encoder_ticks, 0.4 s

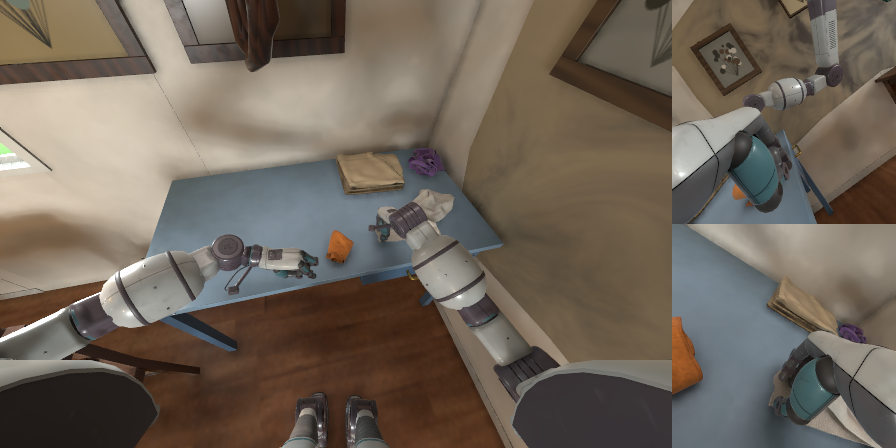R joints 19 28 -26 107 12 -73 32, 618 -181 822, 0 0 -100, 100 1 0, 26, tips 21 37 152, 29 83 154, 6 82 154. L joints 24 56 -52 112 122 -38 -84, 415 79 881, 4 -56 -83, -6 83 -56, 0, tips 30 -54 100, 26 -59 153, 8 -55 93. Torso joints 569. Base. Head 0 52. Camera 101 0 1542, 62 0 -79, 0 -100 0
2262,2364,1747,3270,2185,1221,2411,26,21,37,152,29,83,154,6,82,154,2324,2691,1460,3327,3437,1615,1088,0,30,-54,100,26,-59,153,8,-55,93,569,0,0,2048,2049,2640

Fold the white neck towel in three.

2263,2358,1743,3269,2177,1216,2416,28,21,35,153,29,84,154,6,82,154,2324,2691,1461,3327,3437,1615,1088,0,30,-55,103,25,-65,155,8,-55,95,569,0,0,2048,2050,2640
